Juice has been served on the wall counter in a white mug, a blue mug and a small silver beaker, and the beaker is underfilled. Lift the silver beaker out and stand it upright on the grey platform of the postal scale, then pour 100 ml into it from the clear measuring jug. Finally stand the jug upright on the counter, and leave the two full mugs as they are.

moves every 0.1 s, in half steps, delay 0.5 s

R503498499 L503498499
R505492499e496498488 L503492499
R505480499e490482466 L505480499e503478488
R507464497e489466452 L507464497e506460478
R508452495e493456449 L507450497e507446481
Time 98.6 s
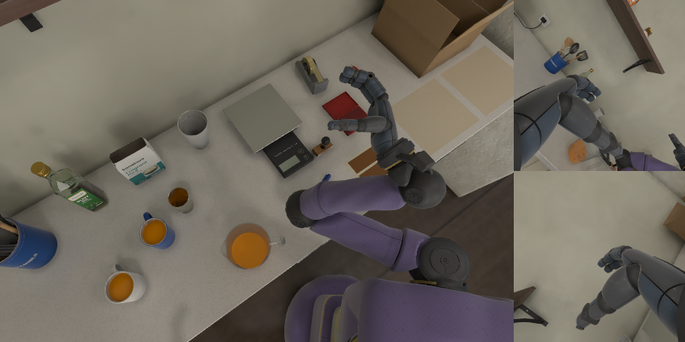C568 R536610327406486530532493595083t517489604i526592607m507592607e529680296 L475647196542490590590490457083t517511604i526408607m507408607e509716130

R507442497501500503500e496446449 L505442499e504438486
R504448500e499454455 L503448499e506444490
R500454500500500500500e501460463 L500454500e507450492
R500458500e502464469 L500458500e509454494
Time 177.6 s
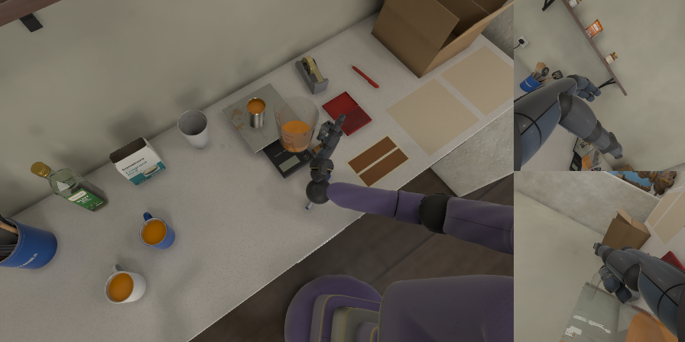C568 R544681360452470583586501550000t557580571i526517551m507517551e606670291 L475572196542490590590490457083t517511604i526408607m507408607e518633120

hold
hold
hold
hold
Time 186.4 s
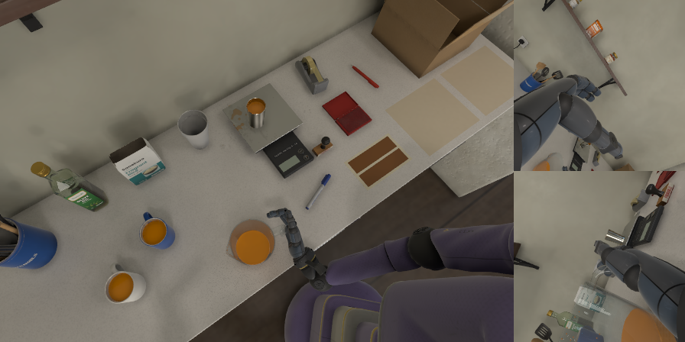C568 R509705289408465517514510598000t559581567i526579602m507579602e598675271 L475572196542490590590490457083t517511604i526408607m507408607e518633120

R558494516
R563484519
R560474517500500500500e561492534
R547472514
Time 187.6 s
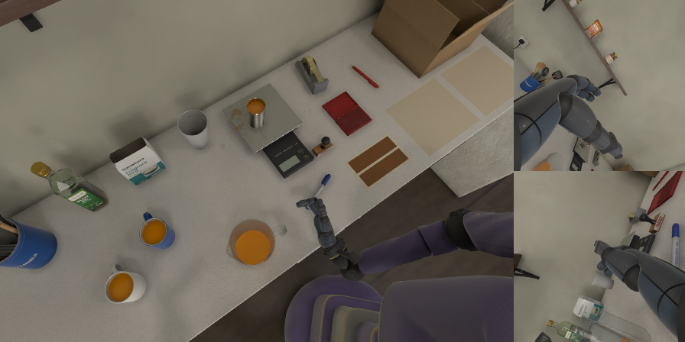C568 R529699295408466517514510598000t559581567i526579602m507579602e621673282 L475572196542490590590490457083t517511604i526408607m507408607e518633120

hold
R502498501
R501500503
hold
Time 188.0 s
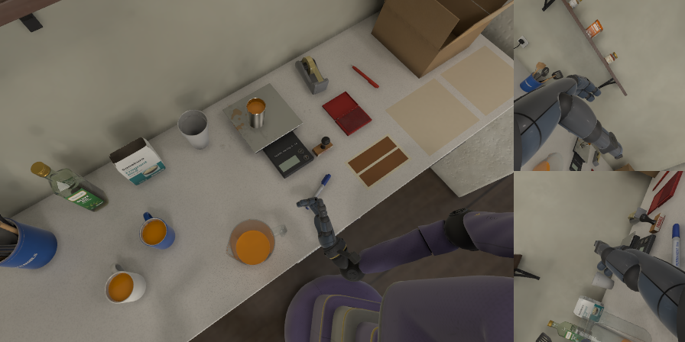C568 R529699295408466517514510598000t559581567i526579602m507579602e621673282 L475572196542490590590490457083t517511604i526408607m507408607e518633121

hold
hold
hold
hold
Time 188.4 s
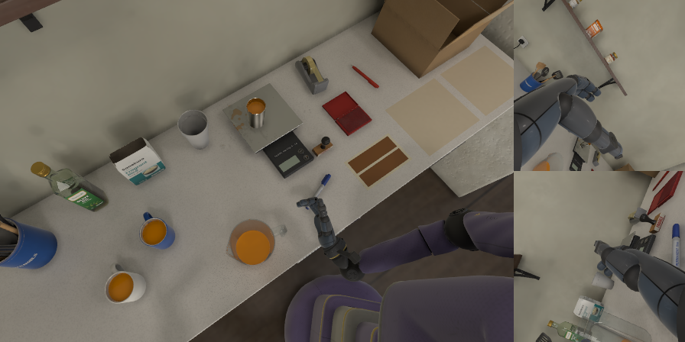C568 R529699295408466517514510598000t559581567i526579602m507579602e621673282 L475572196542490590590490457083t517511604i526408607m507408607e518633120

hold
hold
hold
hold
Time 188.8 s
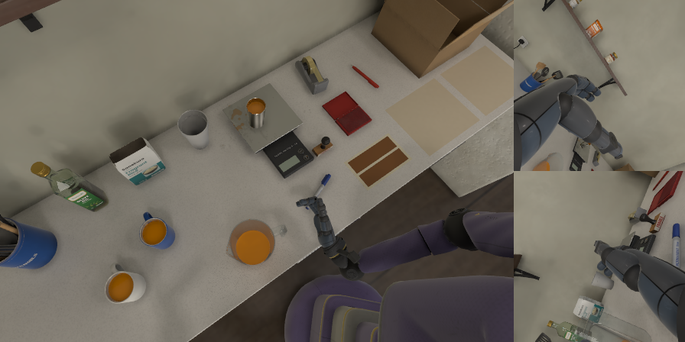C568 R529699295408466517514510598000t559581567i526579602m507579602e621673282 L475572196542490590590490457083t517511604i526408607m507408607e518633120

hold
hold
hold
hold
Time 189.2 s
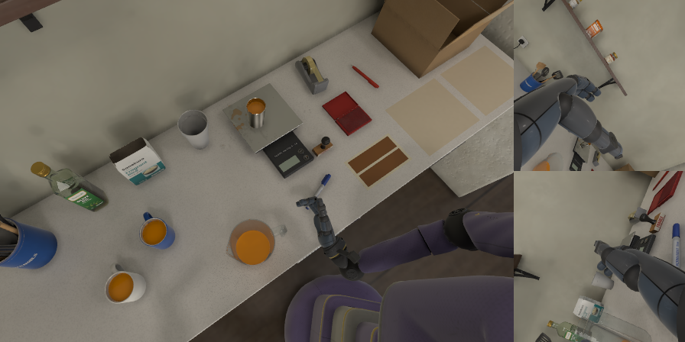C568 R529699295408466517514510598000t559581567i526579602m507579602e621673282 L475572196542490590590490457083t517511604i526408607m507408607e518633120

hold
hold
hold
hold
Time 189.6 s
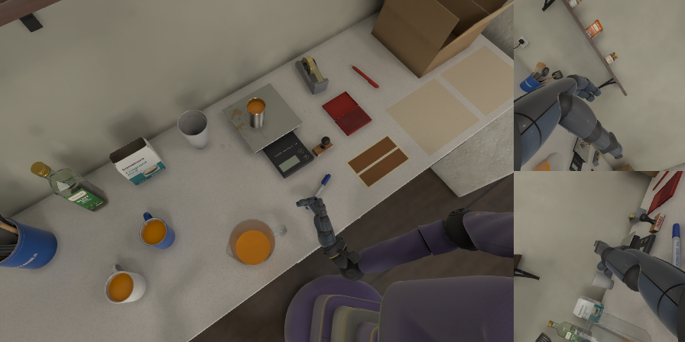C568 R529699295408466517514510598000t559581567i526579602m507579602e621673282 L475572196542490590590490457083t517511604i526408607m507408607e518633120

hold
hold
hold
hold
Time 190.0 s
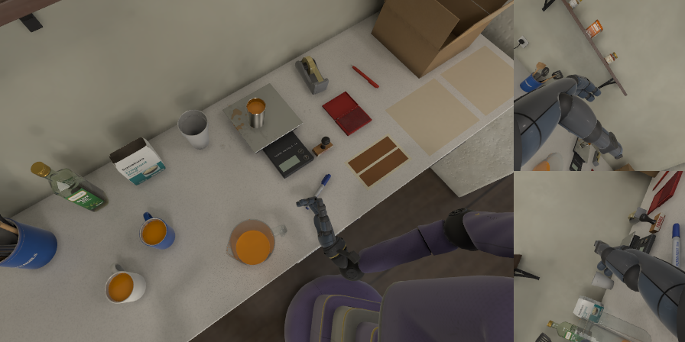C568 R529699295408466517514510598000t559581567i526579602m507579602e621673282 L475572196542490590590490457083t517511604i526408607m507408607e518633120

done
